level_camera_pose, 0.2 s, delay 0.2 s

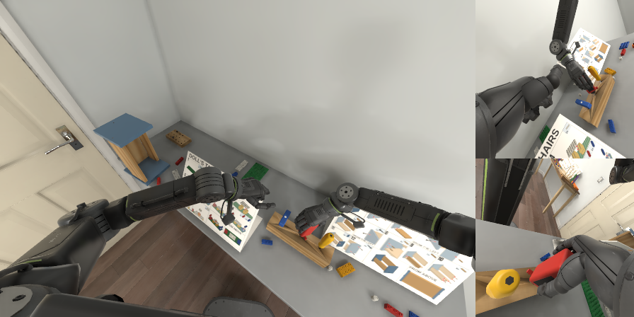R 271 657 252, 0 100 0, -97 0 -23, 63, tips 13 1 105, 18 77 106, 3 77 105, -10 78 102, -23 79 90. L 59 490 268, 19 98 8, -90 21 -38, 0, tips 62 -73 57, 18 -35 54, 4 -52 63, -8 -31 49, -17 -31 46. Base. Camera 1599, 0 73 68, 100 0 0
R568664313500600500403500477063t500500500i500500500m500500500r500500500l500500500 L515623317519598508410521462000t500500500i500500500m500500500r500500500l500500500 B500500500

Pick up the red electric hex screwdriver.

R568664313500600500403500477053t500505500i500495500m500493500r500492500l500493501 L515622317m500499499
